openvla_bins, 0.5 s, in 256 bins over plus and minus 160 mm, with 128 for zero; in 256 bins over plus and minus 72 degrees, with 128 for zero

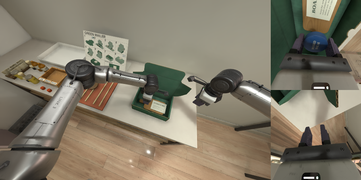R 343 58 490, 0 53 85, 63 -66 41, 28. L 84 55 621, 0 52 85, -37 79 -49, 64. Base. Head 18 58. Camera 1468, 0 -53 -85

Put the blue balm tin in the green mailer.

128 128 128 128 128 128 75 128 151 165 128 128 128 159 128 128 128 128 128
